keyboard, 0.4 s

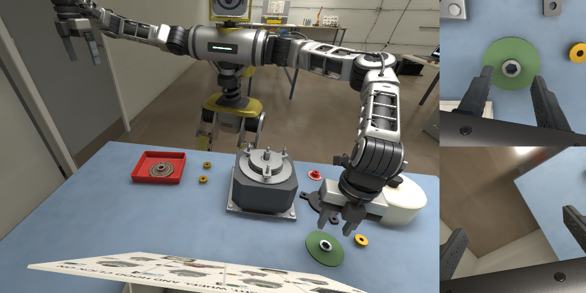R -466 166 750, 0 100 0, 90 0 -44, 110. L 279 422 283, -1 100 0, 95 1 -32, 44. Base. Camera 498, 1 57 82, 100 -2 0

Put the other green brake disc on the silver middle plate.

L> f11
